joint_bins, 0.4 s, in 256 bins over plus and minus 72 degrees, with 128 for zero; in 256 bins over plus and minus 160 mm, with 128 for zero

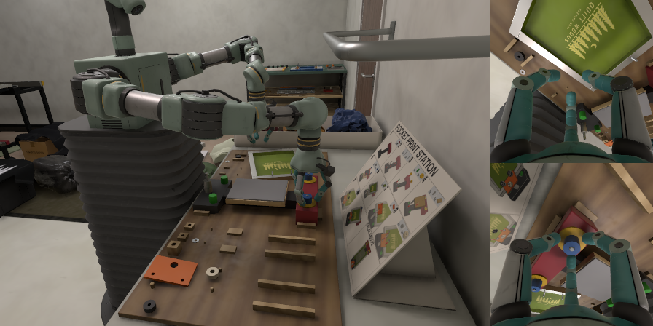R joints 85 23 -95 66 -122 98 7, 611 -161 82, 0 0 -100, -99 -11 0, 40, tips 0 -28 147, 24 14 146, -24 14 147. L joints 105 41 -113 122 -113 87 48, 415 178 140, 0 0 -100, 100 -10 0, 39, tips 0 28 147, 24 -14 146, -24 -14 146. Torso joints 329. Base. Camera 623 -947 521, -21 90 -39, 98 21 -6

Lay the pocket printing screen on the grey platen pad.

134 124 127 129 130 133 125 80 128 126 128 130 129 128 127 129 128 122 135 122 139 117 123 127 79 128 130 128 130 127 128 126 127 128 128 128 128 128
